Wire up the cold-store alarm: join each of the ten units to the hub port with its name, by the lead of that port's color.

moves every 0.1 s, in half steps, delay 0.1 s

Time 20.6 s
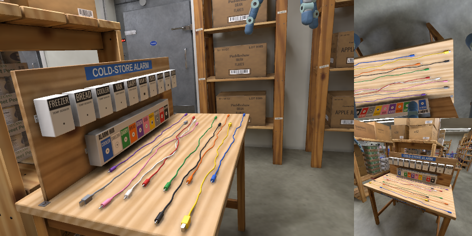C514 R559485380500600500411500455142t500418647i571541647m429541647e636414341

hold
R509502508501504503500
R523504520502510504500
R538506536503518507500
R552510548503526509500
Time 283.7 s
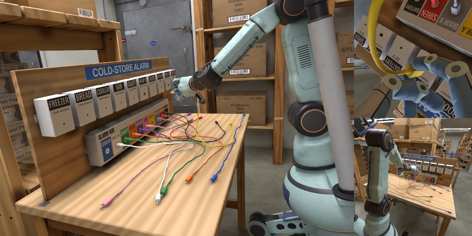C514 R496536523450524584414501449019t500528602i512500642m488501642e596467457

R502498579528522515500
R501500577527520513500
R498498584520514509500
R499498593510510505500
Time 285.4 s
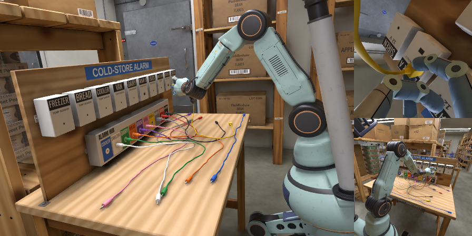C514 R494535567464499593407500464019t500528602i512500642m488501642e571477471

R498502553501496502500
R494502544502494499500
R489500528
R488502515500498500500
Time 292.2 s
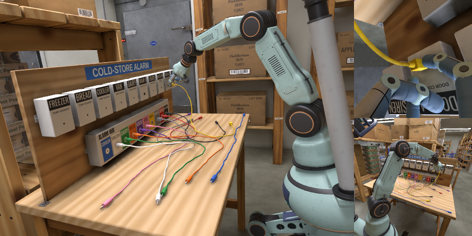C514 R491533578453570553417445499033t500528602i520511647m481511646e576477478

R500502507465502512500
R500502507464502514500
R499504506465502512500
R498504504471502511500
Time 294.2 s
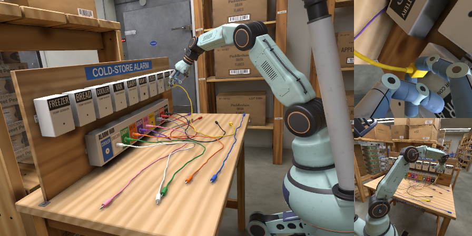C514 R490535578442579521426438527020t500528602i513503644m488503644e573484492

Ri474496483m526496483
Ri474499484m525499485
hold
hold
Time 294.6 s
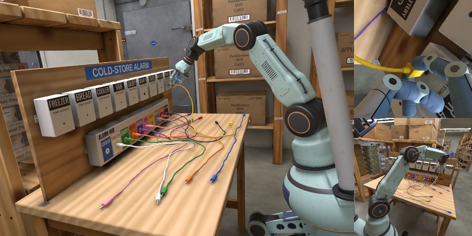C514 R491535578442579521426439527019t500528602i512500643m488499642e573484492

R509510480
R514522458
R513530435
R506538420
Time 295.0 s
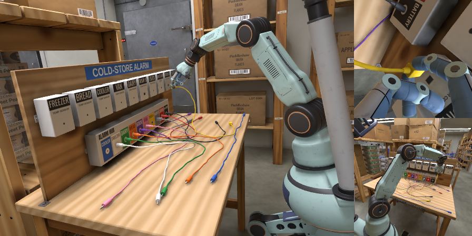C514 R492539572442579521426438527019t500528602i512500643m488499642e575482488

R496546411501498502500
R489548408
R485550408
R480550408
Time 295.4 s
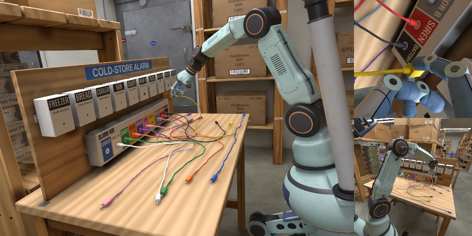C514 R491549553441578521427437526019t500528602i512500643m488499642e579475475

R474550410
R469552413498498501500
R468548423
R469542437
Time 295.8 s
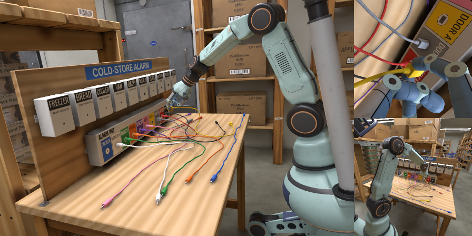C514 R485560534440578521427437526019t500528602i512500643m488499642e580473469

R474532455
R479522471
R489510486
R495502496501498502500
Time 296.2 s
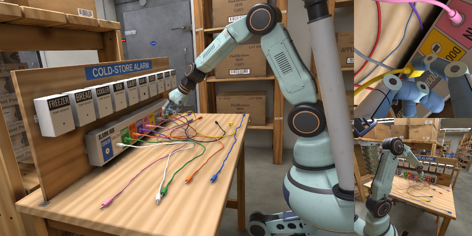C514 R480566525440578520427437526019t500528602i512500643m488499642e578473468

hold
R501500502500500500500
hold
hold
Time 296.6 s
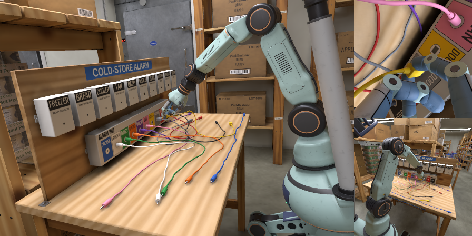C514 R480566525440577520427437525019t500528602i512500643m488499642e578474468

R490508495
R481516488503498501500
R474522485506498501500
R472526482506498501500
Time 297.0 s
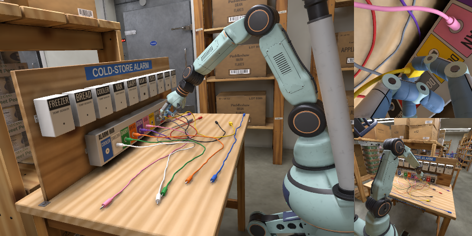C514 R477568524440577521427436524019t500528602i512500643m488499642e576474468

R473520487
R476512492503498501500
R483506499
R488502503
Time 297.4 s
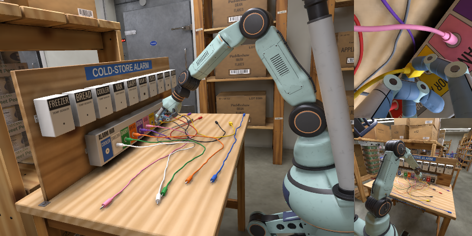C514 R471572521439576522427435521019t500528602i512500643m488499642e572476470

R489500505
R488500503
R488500503
R490500504
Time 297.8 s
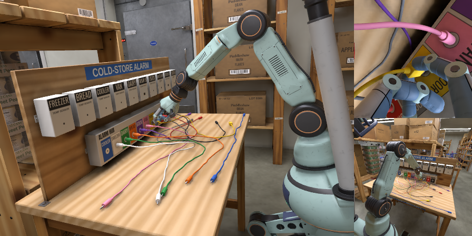C514 R469573522439576522427435521019t500528602i512500643m488499642e570478471

R494498502501500502500
hold
R498500501
hold
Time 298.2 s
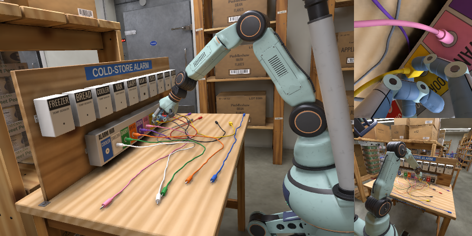C514 R468572522439576523427435521019t500528602i512500642m487498642e569478471

hold
R494500502
R490500504
R489500505
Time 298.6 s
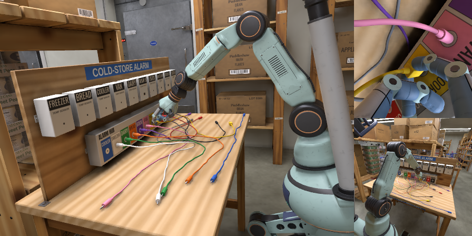C514 R468572523439576523427435521019t500528602i512499642m487497642e569478471

R489500505
hold
hold
R498500501
R500500500
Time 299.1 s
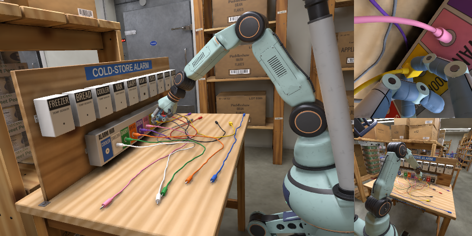C514 R467572523439576523427435521019t500528602i512499642m487497641e568479471

R500500500
R500500500
hold
hold
Ri510506498m490506498
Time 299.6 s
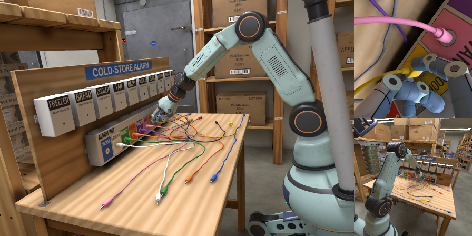C514 R467572523439576523427435521019t500528602i512499642m487497642e569479471

Ri511507498m489507498
Ri511507498m489507498
Ri514509500m486509500
Ri504506504m496507504
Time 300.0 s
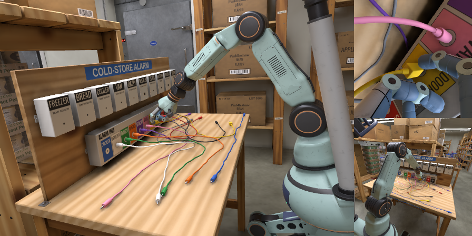C514 R467572523439576523427435521032t500528602i521505639m478503639e569479471

Ri499504506m502506506
Ri493501505m507503505
Ri495501504m506501504
Rm504501502
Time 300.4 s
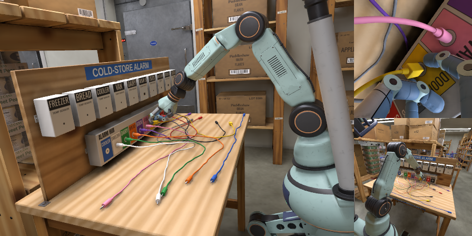C514 R467572523439576523427435521036t500528602i522511645m478511645e569479471

Ri499501501
Ri499500500
hold
R502500499t500499499
R512502497498502497500
R524502492495504496500t500500498
